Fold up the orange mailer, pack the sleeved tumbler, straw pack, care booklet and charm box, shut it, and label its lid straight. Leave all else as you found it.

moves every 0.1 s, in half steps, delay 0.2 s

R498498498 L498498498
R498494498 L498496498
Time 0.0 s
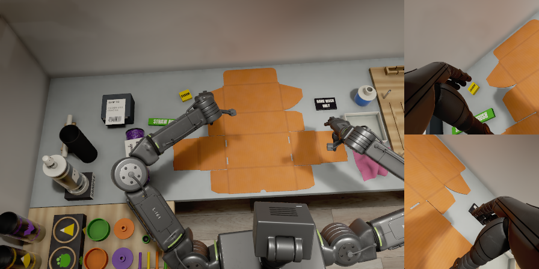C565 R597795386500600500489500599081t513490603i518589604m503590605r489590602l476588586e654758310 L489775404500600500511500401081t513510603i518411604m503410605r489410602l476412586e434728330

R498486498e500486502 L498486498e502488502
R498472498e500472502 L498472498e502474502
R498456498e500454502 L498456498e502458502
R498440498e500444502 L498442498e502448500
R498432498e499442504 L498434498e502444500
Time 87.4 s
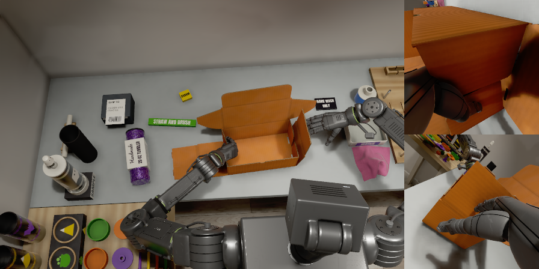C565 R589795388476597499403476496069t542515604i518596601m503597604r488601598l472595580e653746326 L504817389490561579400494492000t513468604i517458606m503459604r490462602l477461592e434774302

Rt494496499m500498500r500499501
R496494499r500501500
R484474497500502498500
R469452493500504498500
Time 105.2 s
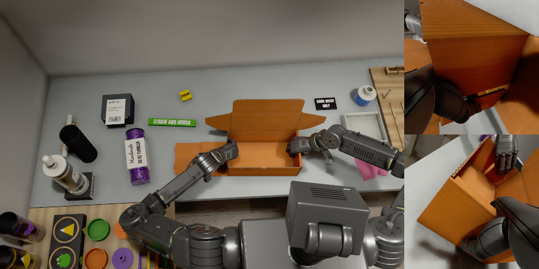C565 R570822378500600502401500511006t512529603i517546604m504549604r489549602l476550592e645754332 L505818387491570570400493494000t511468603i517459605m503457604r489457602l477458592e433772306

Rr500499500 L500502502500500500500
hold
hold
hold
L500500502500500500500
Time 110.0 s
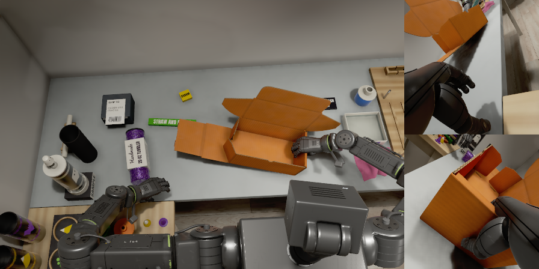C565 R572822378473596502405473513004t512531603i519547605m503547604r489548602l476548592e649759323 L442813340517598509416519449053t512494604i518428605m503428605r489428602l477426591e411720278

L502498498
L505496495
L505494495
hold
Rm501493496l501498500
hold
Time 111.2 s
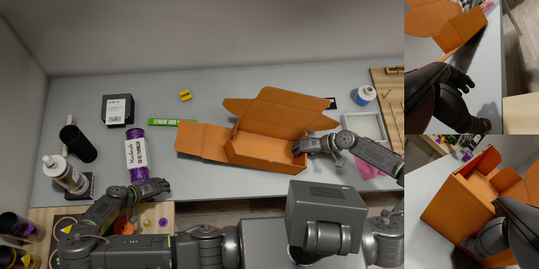C565 R572822378473596502405473513004t512531603i519547605m503547604r489548602l476548592e649759323 L442813339517598509416519449054t517492605i518425605m503427606r489427602l477426591e411719277

Lt494443463i503477483m500468481r497465482l492478485
Lt485465476i502489491r498484489
Lt488485490m500494494r499492493
Rt502526486i498484492l500498500 Lt494495497i500498498r499495495l499498498
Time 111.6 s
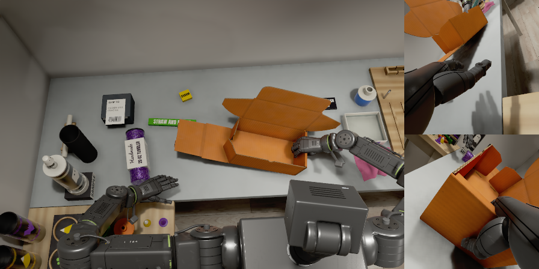C565 R572822378473596502405473513004t512531603i519547605m503547604r489548602l476548592e649759323 L442813339517598509416519449035t561429573i522385586m503377592r486389591l469405580e411719277

L509492506498502500500i500499498l499498498
L531468525493508503500t498499500i500500499l499498498
Rt503526487i501482491l501498499 L555444549489514504500i500501500l499498498
L574424567484516507500t501501501l500498498
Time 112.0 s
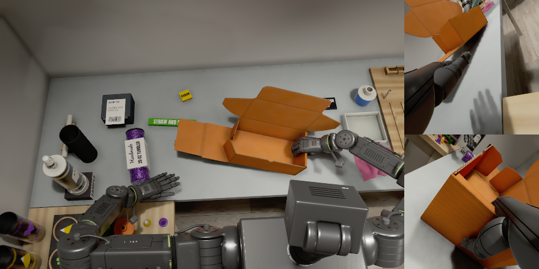C565 R572822378473596502405473513004t511531603i515547605m503548604r489548602l475548592e649759323 L442813339517598509416519449024t548413562i522381583m503371586r485379583l467399574e411719277

L583424573484516507500i500497496l500498498
Ri499484492 L585440571484512509500l500498498
L588462568486508507500t499500500
L592484567488506508500
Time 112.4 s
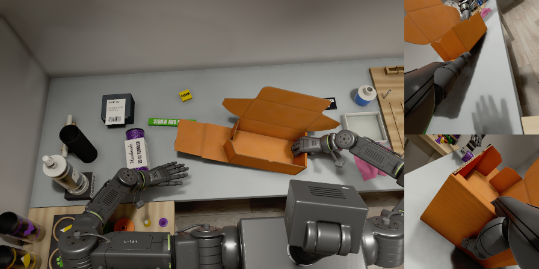C565 R572822379473596502405473513004t512531603i518546605m503547604r489548602l475547592e649759323 L452803348515599501412514455023t548413563i522383586m503371586r485379582l467396572e411721280

Ri502482491 L595496563489504506500i500501500e519594572
L597504564491502506500e528588582
R500502500498500502500 L596506559491502504500i501497496
L591508554491504504500
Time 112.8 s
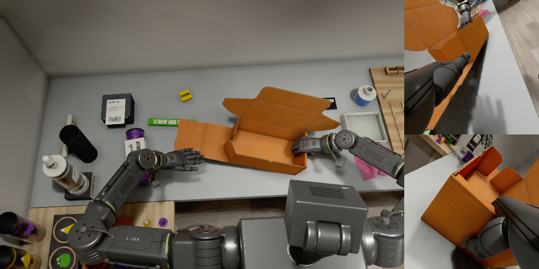C565 R572822378473596502405473513004t511531603i514547604m503547604r489548602l475547592e649759323 L465799358511599492409507458024t547413563i522382585m503371586r485379582l466395570e412735289

L582508546493506503500
L576510539494508501500
R500504498 L567510531494510499500
L560510523492512498500i500501500
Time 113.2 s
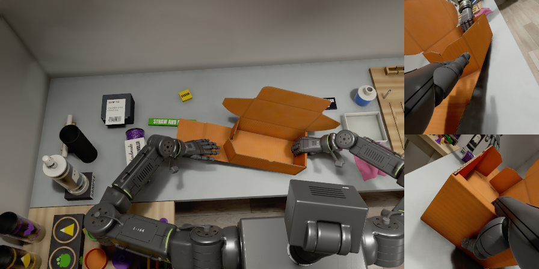C565 R572822378473596502405473513004t511531603i516547605m503547604r489548602l475547592e649759323 L477800366509599487409503459024t547413563i522382585m503371586r485379582l466395570e418746302

L552510517492514498500
L534506511i500497496
Rt502526487r500498500 L514502503
L484490490502498500500
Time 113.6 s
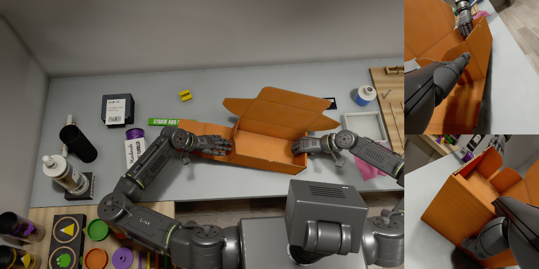C565 R572822378473596502405473513004t511531603i516547605m503547604r489548602l475547592e649759323 L488802371509598482406502465023t547413563i522384587m503372586r485379582l466395570e423753311

L458482479506494501500m501499499
L440474473506490501500
R500502500498498502500 L432474463508488500500i500501500
R500502500498496502500 L428482444509486498500m500501500
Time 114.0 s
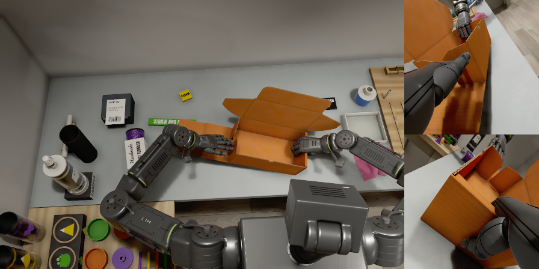C565 R572822378473596502405473513004t511531603i516547605m503547604r489548603l475547592e649759323 L488802371508598482406502466024t547413563i522382584m503371586r485379582l466395570e423753311

R500502498496492501500 L427490421509484498500i500497497
R498504498496490501500 L426496406511484496500
R498504498498488502500 L425498400511484496500
R498504498498488502500 L426500398511484496500i500500499m500500501
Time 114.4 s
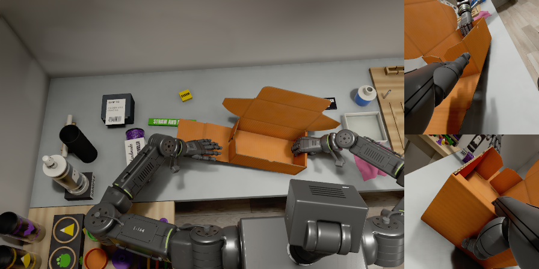C565 R572822378473596502404473511004t511531603i516547605m503547604r489548602l475547592e649760323 L477799364510599487409504460023t547413563i522383586m504372586r485379582l466395570e416744298

R500504498498488502500 L426502398511484496500i500500499
R500504500496488501500 L425502400511484496500i500500499m499500500
R498504500496488501500t501526487i501482491r501498499l500499500 L422510406511484496500i500501500
R498504500496488501500 L416528423513486497500i501497496
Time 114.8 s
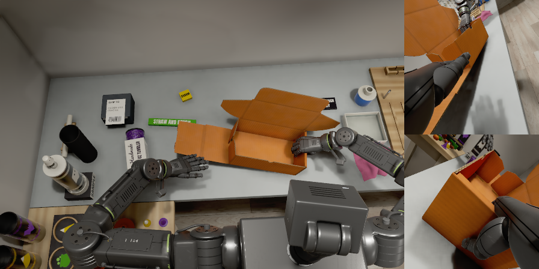C565 R572822378473596500404473506004t511531603i515547605m503547604r489547602l475546592e648760324 L466799348513599495412509453024t547413563i522382585m504371586r485379582l466395570e411724282

R498504500496488501500 L414552445513488497500m500499500
Ri500483492m500495497r500499500 L413574469515490497500e498534471
R497504497 L423580488515494497500e495554487
L447562497i500498497m501500500e495548493
